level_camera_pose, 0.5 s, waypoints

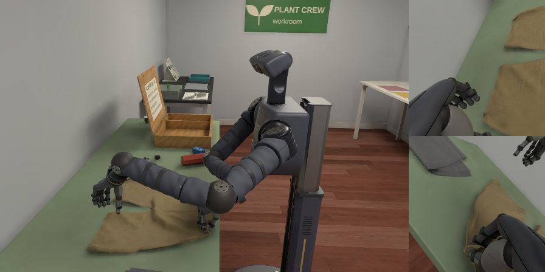R 24 756 1070, -6 100 -2, -96 -7 -28, 0, tips 17 41 122, 21 56 126, 5 52 125, -13 48 122, -28 49 109. L -310 609 985, -2 100 -4, 72 -1 -70, 57, tips 15 -11 125, 21 -82 125, 4 -83 125, -13 -83 121, -28 -85 109. Base. Camera 1588, 1 33 94, 100 -2 0
R506689518494600498404493472000t500500500i500500500m500500500r500500500l500500500 L423652496498600496572499430057t500500500i500500500m500500500r500500500l500500500 B500500500

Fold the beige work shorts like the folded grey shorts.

Rt501519492i499484493m500494497r500501500l501500500 L410675493486599497556506417057r500501500
